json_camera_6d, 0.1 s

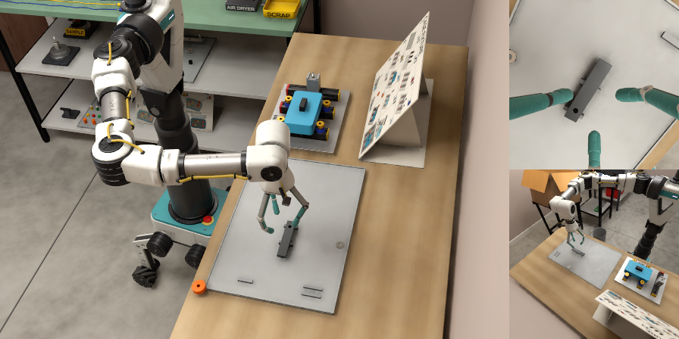R 68 134 1615, 9 68 73, -96 -12 24, 57, tips 0 -35 200, 30 18 200, -30 18 200. Base. Camera 1375, -9 -68 -72
{"arm": {"position": [0.068, 0.134, 1.615], "rotation": [-0.247, 0.723, -0.645, -0.965, -0.119, 0.235], "gripper": 0.057, "thumb": [0.000, -0.035, 0.200], "index": [0.030, 0.018, 0.200], "middle": [-0.030, 0.018, 0.200]}, "base": [0.000, 0.000, 0.000]}

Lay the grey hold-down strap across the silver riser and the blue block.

{"arm": {"position": [0.070, 0.165, 1.635], "rotation": [-0.270, 0.716, -0.643, -0.958, -0.134, 0.252], "gripper": 0.057, "thumb": [0.000, -0.035, 0.200], "index": [0.030, 0.018, 0.200], "middle": [-0.030, 0.018, 0.200]}, "base": [0.000, 0.000, 0.000]}
